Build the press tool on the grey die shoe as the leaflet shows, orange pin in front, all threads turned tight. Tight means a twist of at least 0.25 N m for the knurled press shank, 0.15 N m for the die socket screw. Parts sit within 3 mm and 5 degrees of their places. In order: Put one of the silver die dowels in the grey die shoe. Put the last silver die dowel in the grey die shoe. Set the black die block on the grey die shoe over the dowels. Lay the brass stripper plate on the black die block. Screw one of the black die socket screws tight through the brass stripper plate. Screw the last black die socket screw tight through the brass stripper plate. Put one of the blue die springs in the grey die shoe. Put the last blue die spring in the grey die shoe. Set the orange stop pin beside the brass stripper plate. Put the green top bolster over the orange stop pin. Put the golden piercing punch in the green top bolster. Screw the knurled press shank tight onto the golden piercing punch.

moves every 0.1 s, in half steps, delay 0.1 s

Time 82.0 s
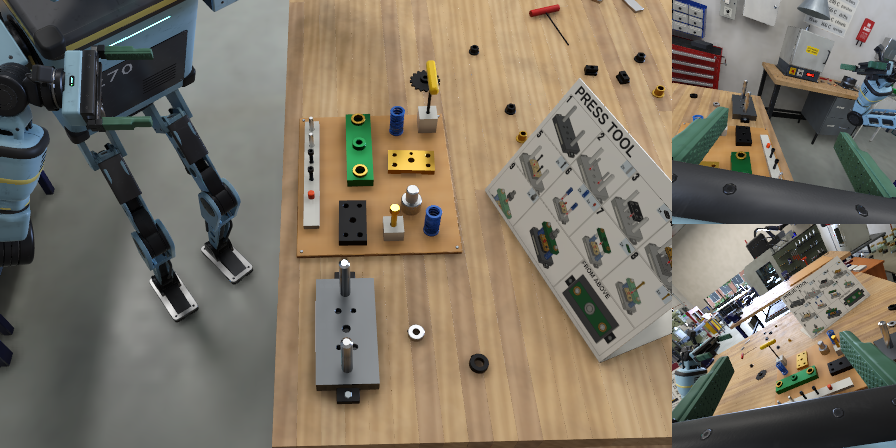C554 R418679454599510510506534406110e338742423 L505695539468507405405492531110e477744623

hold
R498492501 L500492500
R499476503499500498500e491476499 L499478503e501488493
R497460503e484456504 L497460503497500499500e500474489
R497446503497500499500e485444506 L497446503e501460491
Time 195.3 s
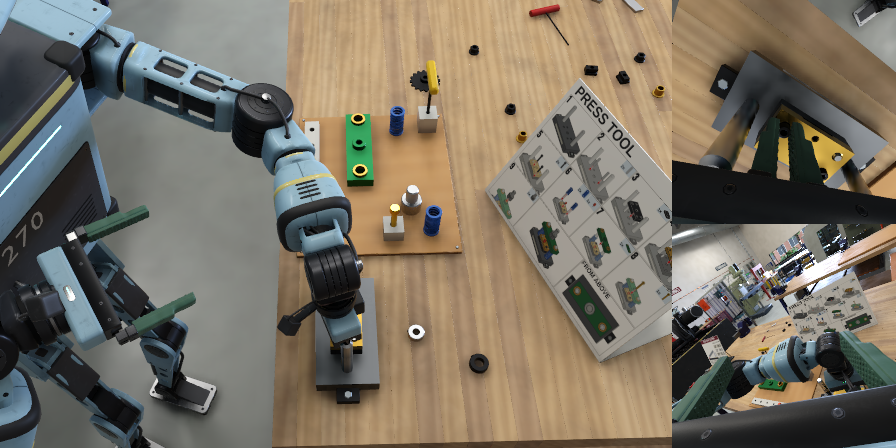C554 R445658361583510556550533420110e375718297 L489758380501600500474500597012e460696451

L497502499503604501500e501490497
L499502498503606501500
L499502498502606499500
L499502498502606499500
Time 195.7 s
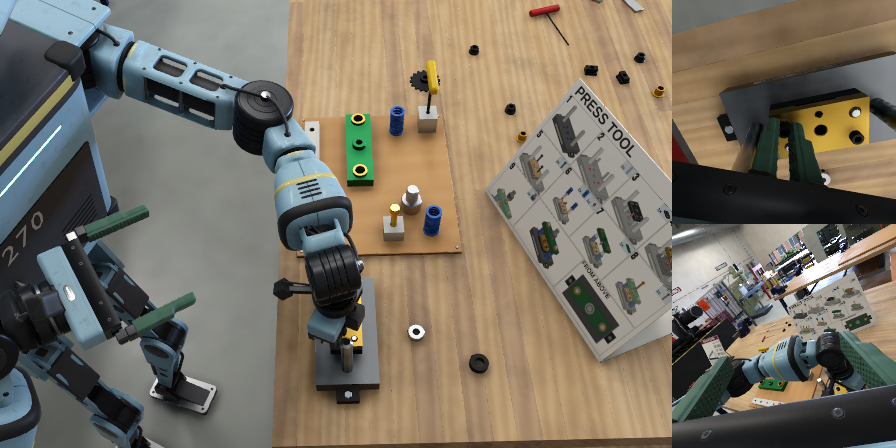C554 R445658361583510556550533420110e375718297 L489758380500600500551500586012e460694451

L499502498502606499500e502492499
L497502499502604499500
L497502499502604499500
L497502499502606499500
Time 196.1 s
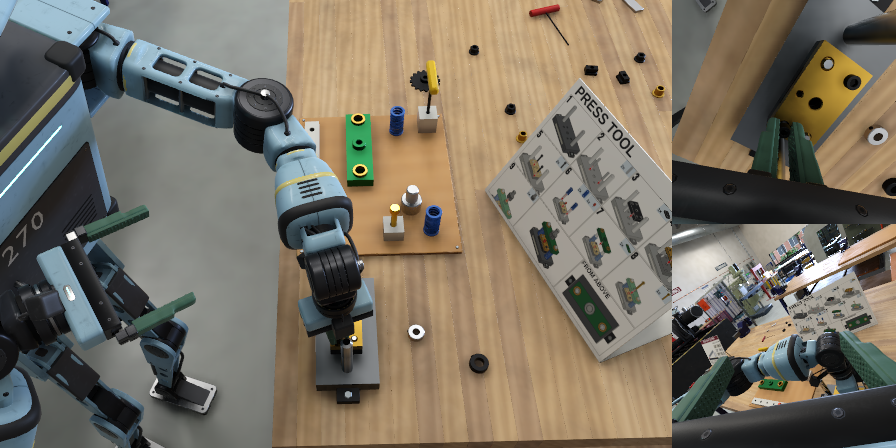C554 R445658361583510556550533420110e375718297 L489758380500600500597500523012e461693451

L497502499502606499500e498492496
L497502499503606501500
L497502499503604501500
L497502499500604500500
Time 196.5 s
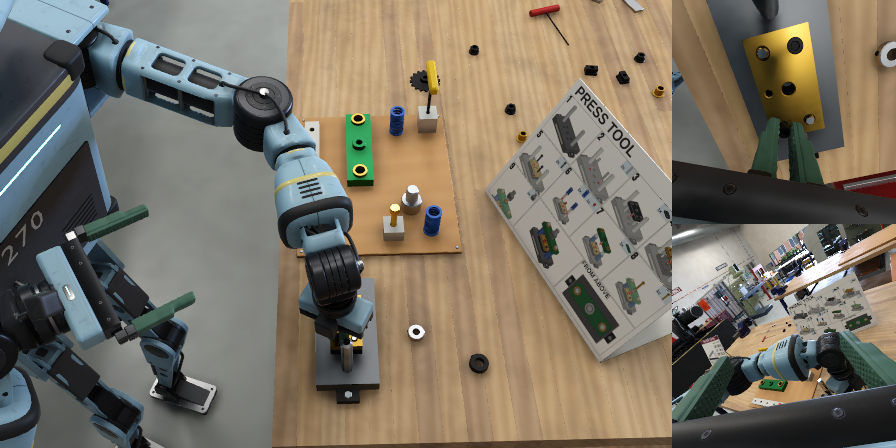C554 R444658361583509556550533420110e375718297 L489758380500600500584500446012e460692451

L497502499500606500500e504494500
L497502499503604501500
L497502499502604499500
L497502499502606499500
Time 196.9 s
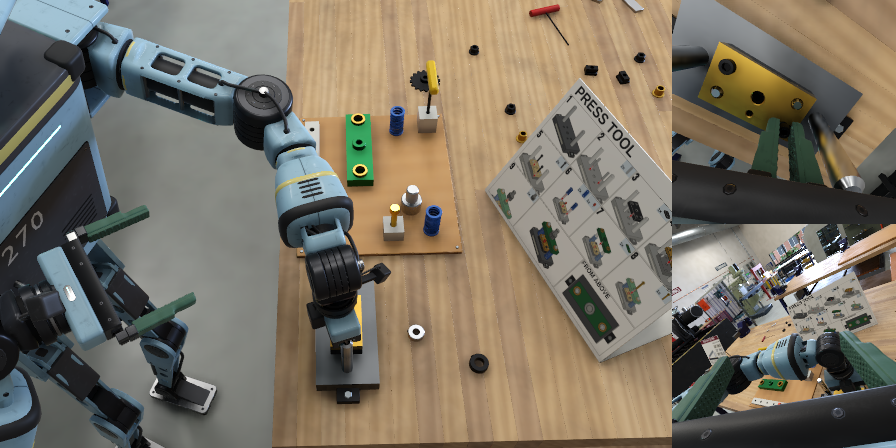C554 R445658361583510556550533420110e375718297 L489758380500600500521500402012e461691451

L497502499503606501500
L497502499503604501500e501494497
L497502499502604499500
L497502499502598499500
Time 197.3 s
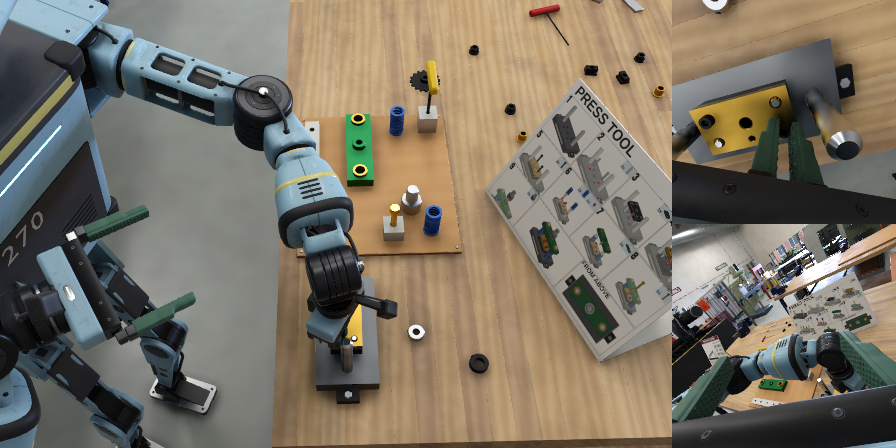C554 R445658361583510556550533420110e375718297 L489758380500600500444500417012e461690451

L497500499501562502500
L497500499501522502500
hold
hold
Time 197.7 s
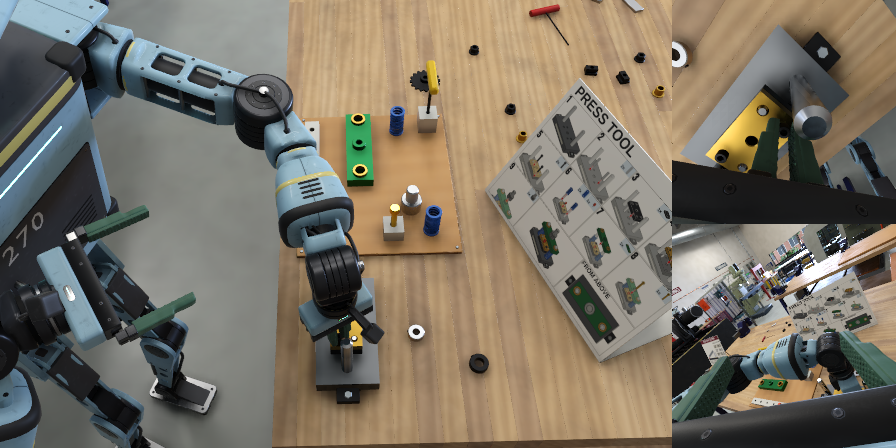C554 R445658361583510556550533420110e375718297 L489758380500600500412500452012e461690451

L497500499500498500500
L497500499500498500510
L497500499500498500509
hold
hold
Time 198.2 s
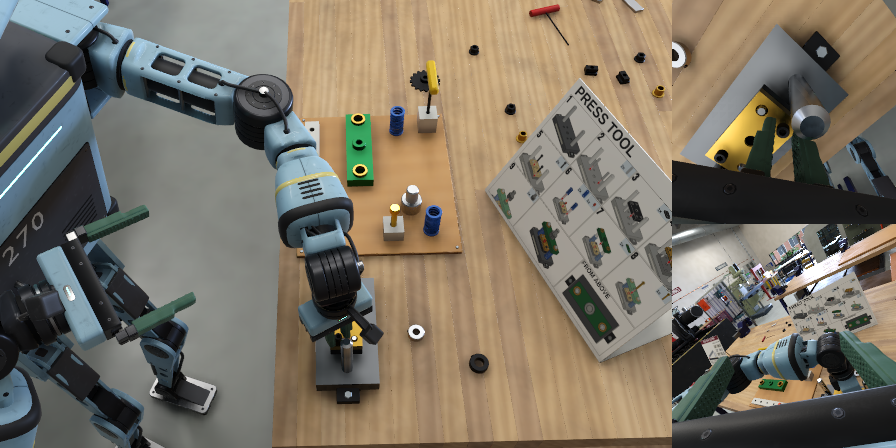C554 R445658361583510556550533420110e375718297 L489758379500600500412500452021e461690451

L502500499500492500500
L502500499500454500500
L500500500498414501500e500498500
L501500502498396501500
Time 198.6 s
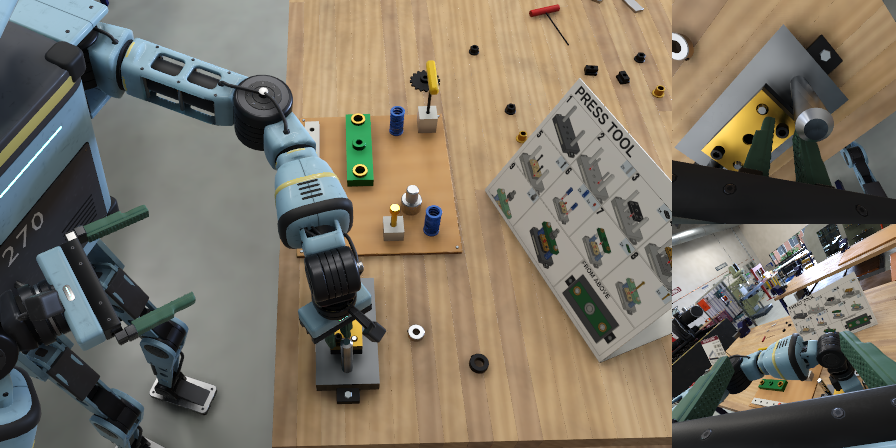C554 R445658361583510556550533420110e375718297 L489758379500600500421500439021e461691450

L501500502498392501500
L500502500500392500500
L500500500500392500500e499500498
L500500500498394501500
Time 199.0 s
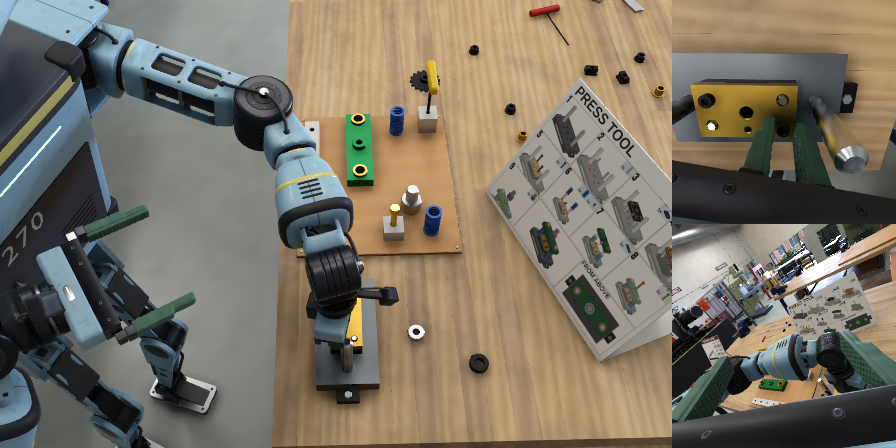C554 R445658361583510556550533420110e375718297 L489758380500600500489500401021e461691451

L500500500498394501500
L500502500500392500500e499502498
L500500500500392500500
L500500500498392501500
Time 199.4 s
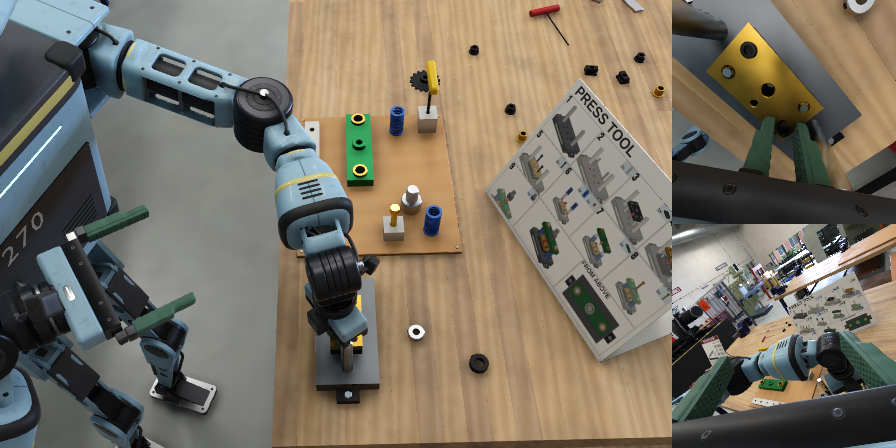C554 R445658361583510556550533420110e375718297 L489758379500600500565500424021e461692450

L500500500498394501500
L500500500500392500500e497500499
L500500500500392500500
L500500500498394501500
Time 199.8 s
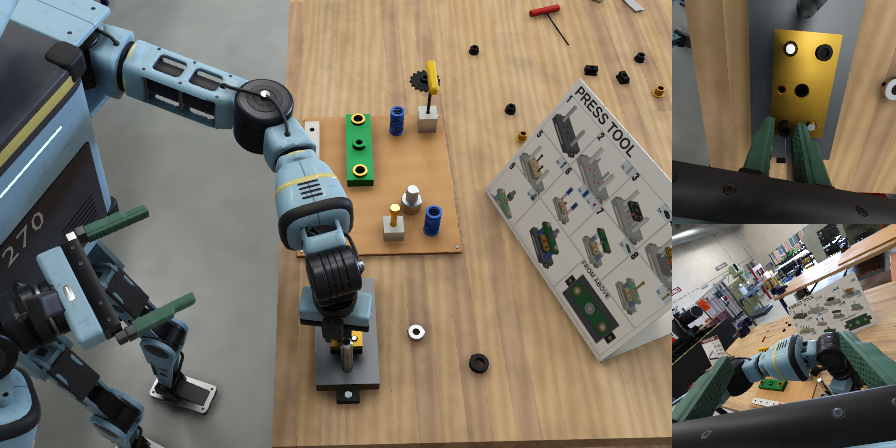C554 R444658361583510556550533420110e375718297 L489758379500600500600500495021e461693451

L498502501498392501500
L500500500500392500500e500502500
L500500500500394500500
L500500500498392501500
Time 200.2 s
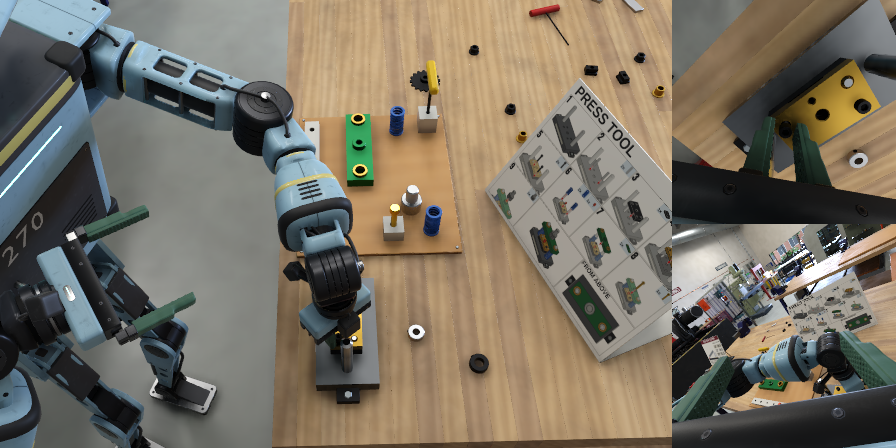C554 R445658361583510556550533420110e375718297 L489758379500600500572500570021e460694451

L500500500497394499500e498502501
L500500500500392500500
L500500500498392501500
L498504501498394501500
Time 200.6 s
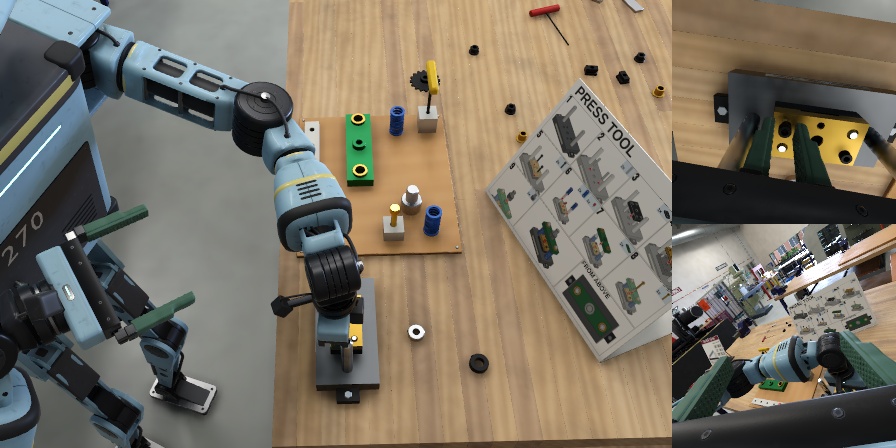C554 R444658361583509556550533420110e375718297 L489758379500600500498500600021e460695450

L500500500500394500500e501504502
L500500500500392500500
L500500500497400499500
L500498500497440499500
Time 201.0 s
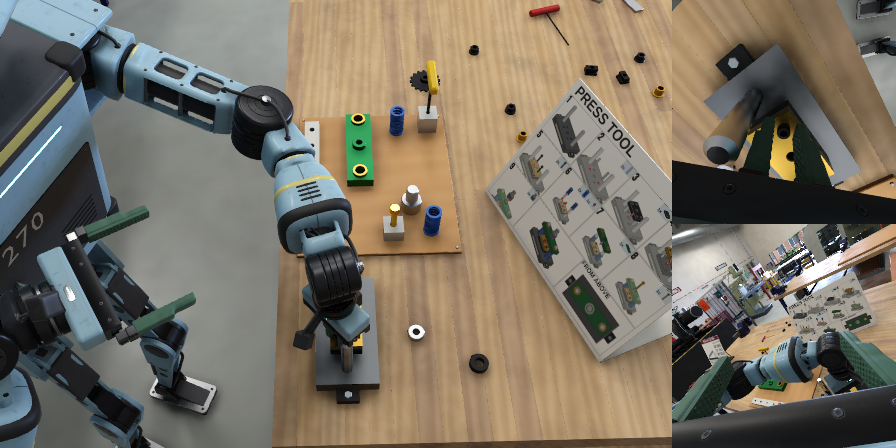C554 R445658361583510556550533420110e375718297 L489758379500600500425499567021e460697450

L501500502500478500500
hold
L499500498500500500480
hold
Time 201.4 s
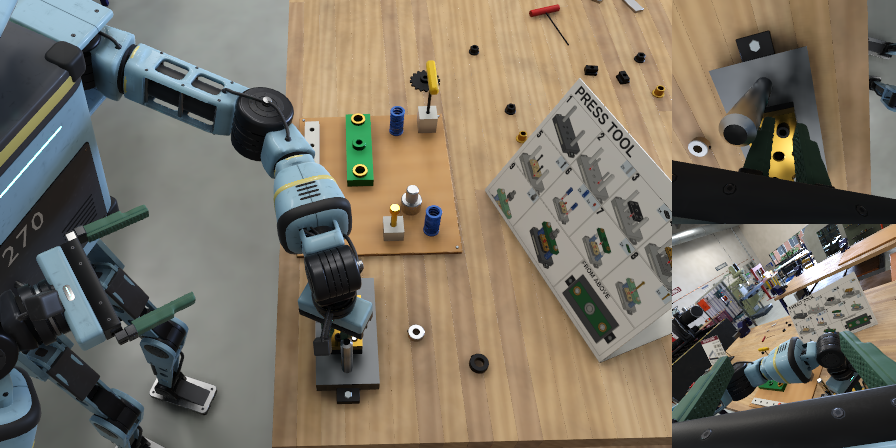C554 R445658361583510556550533420110e375718297 L489758380500600500410500544021e460698451

hold
hold
hold
hold
L500500500500546500500
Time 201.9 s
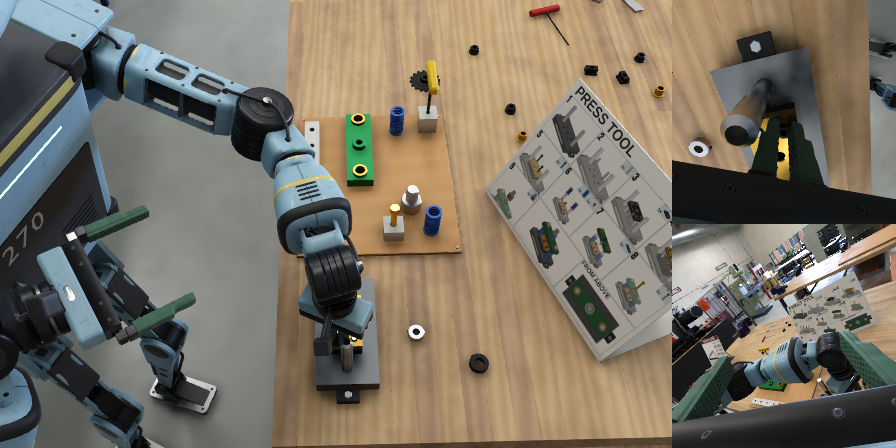C554 R445658361583510556550533420110e375718297 L489758379500600500410500544011e460698451

L500500500503592501500e502488499
L500500500503606501500
L500500500502608499500
L500500500500608500500
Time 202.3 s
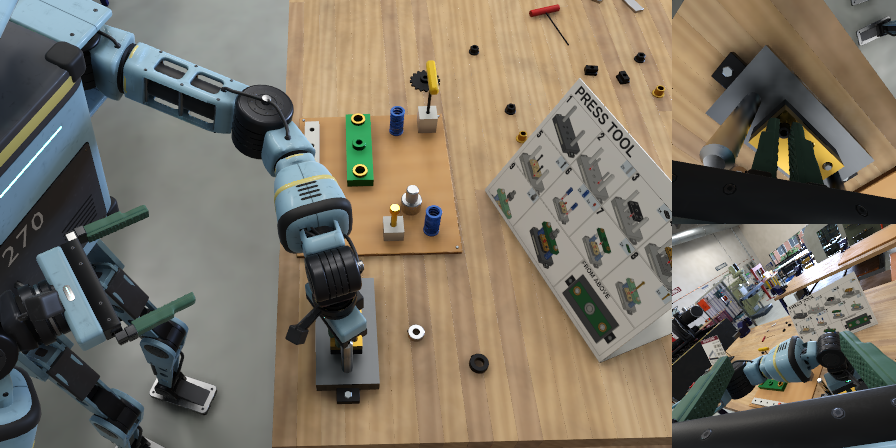C554 R444658361583510556550533420110e375718297 L489758380500600500455500589011e460696451

L500500500502606499500e499488498
L499500498502608499500
L499500498502608499500
L499500498503610501500
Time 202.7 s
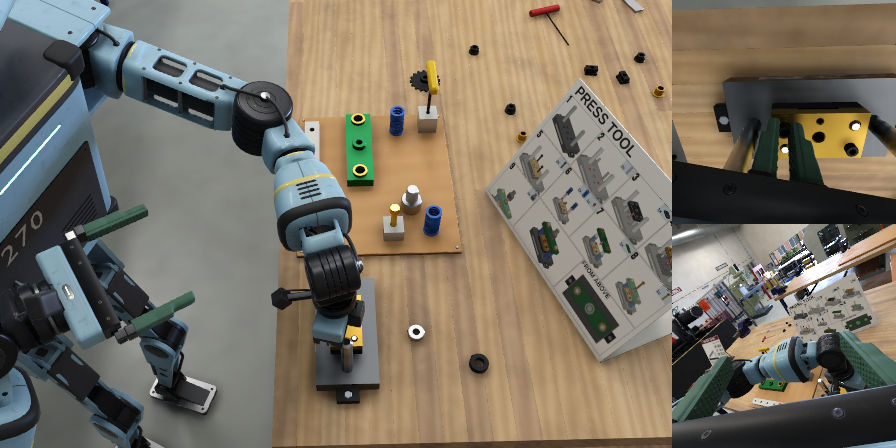C554 R444658361583510556550533420110e375718297 L489758380500600500534500594011e460695451

L499500498503608501500e503492497
L499500498502608499500
L499500498500608500500
L499500498500608500500
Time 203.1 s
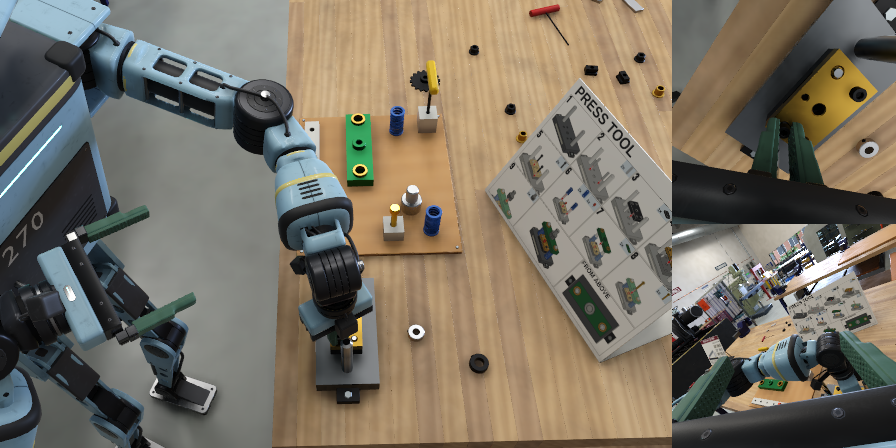C554 R445658361583510556550533420110e375718297 L489758380500600500592500538011e461693451

L498500496502608499500e501490497
L498500496502608499500
L498500496502608499500
L498500496500608500500
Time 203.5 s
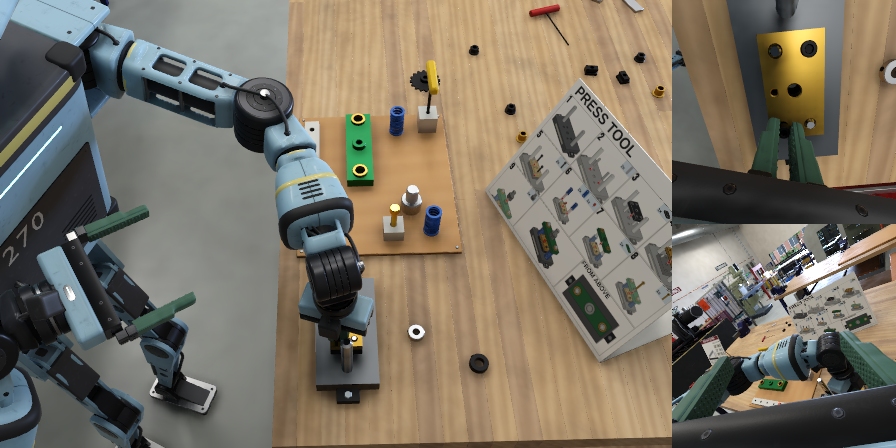C554 R445658361583510556550533420110e375718297 L489758380500600500591500459011e461692451

L498500496500608500500e500492500
L497500497500608500500
L497500497500610500500
L497500497502608499500
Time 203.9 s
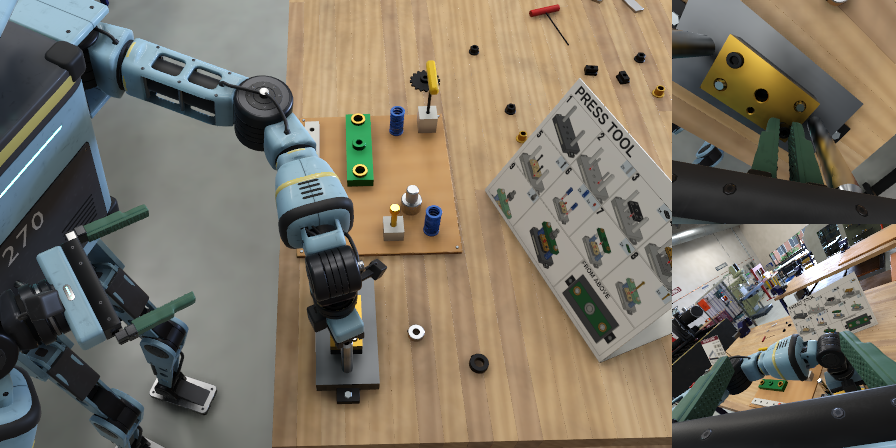C554 R445658361583510556550533420110e375718297 L489758380500600500532500405011e461691451

L497500499502608499500e498494496
L497500499503608501500
L497500499503610501500
L497500499503608501500
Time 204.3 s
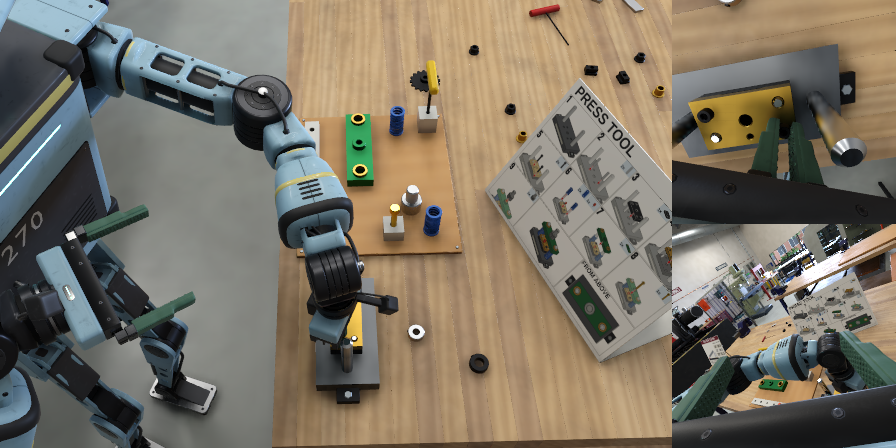C554 R445658361583510556550533420110e375718297 L489758380500600500452500412011e461691450

L497500499502600499500e502494499
L497500499500564500500
hold
hold
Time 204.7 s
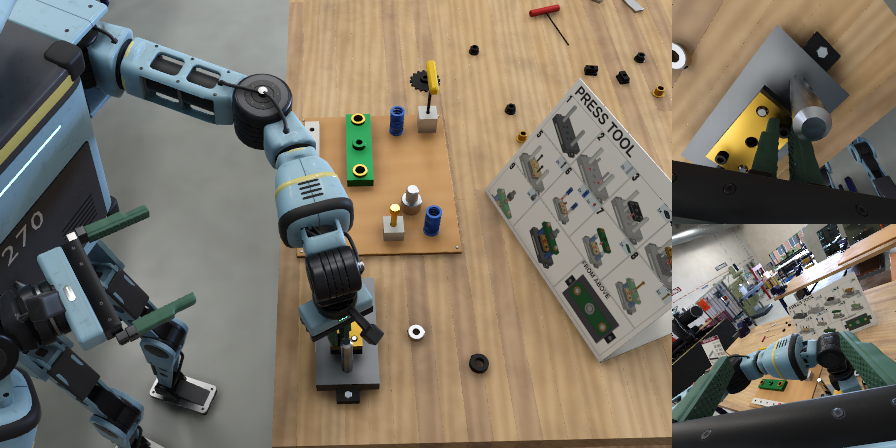C554 R445658361583510556550533420110e375718297 L489758380500600500411500454011e461690450

hold
L497500499500500500510
L497500499500500500509
hold
hold
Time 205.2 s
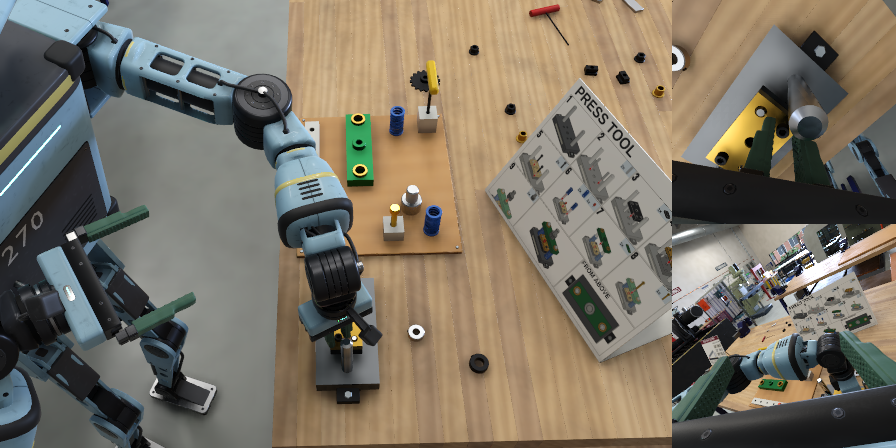C554 R445658361583510556550533420110e375718297 L489758379500600500411500454020e461690450

L503500501500474500500
L503500501500430500500
L500500500498402501500
L498500501498394501500e501500502
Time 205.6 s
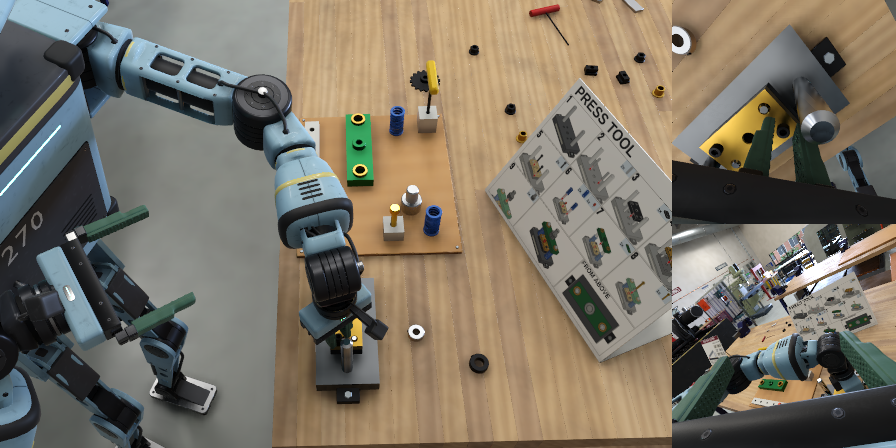C554 R445658361583510556550533420110e375718297 L489758379500600500425500434020e461690450

L500500500500392500500
L500500500500392500500
L498502501498392501500e501502502
L500500500498392501500
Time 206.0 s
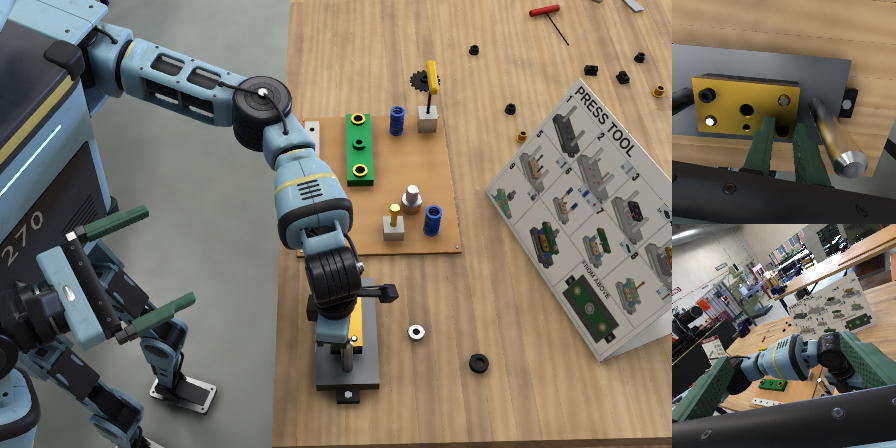C554 R444658361583510556550533420110e375718297 L489758379500600500497500400020e461691450

L502498499498392501500
L500500500500392500500
L500500500500392500500e500500500
L500500500498392501500
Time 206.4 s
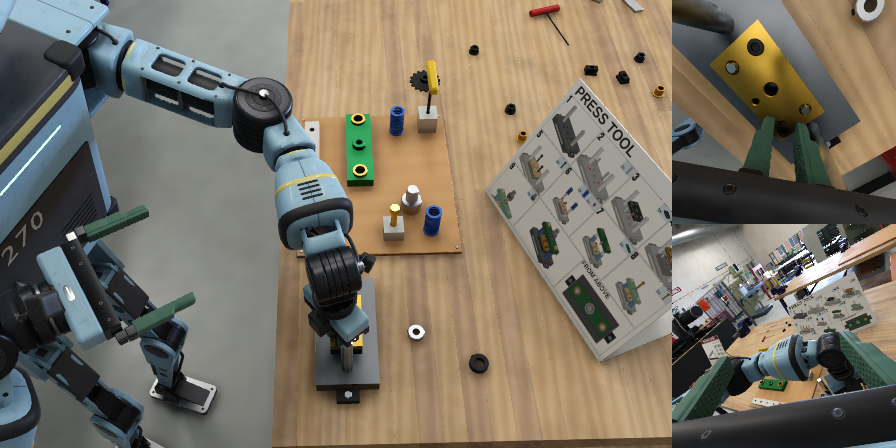C554 R445658361583510556550533420110e375718297 L489758379500600500571500429020e460692450

L500500500498392501500
L500500500500392500500
L500500500500390500500e500502500
L500500500498392501500
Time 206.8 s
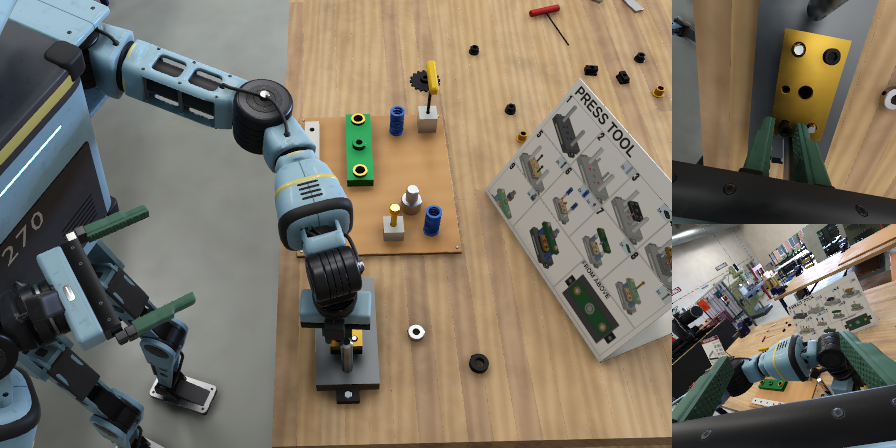C554 R445658361583510556550533420110e375718297 L489758379500600500600500504020e460693450

L500500500498392501500
L500500500500394500500e498502501
L500500500500392500500
L500500500497392499500
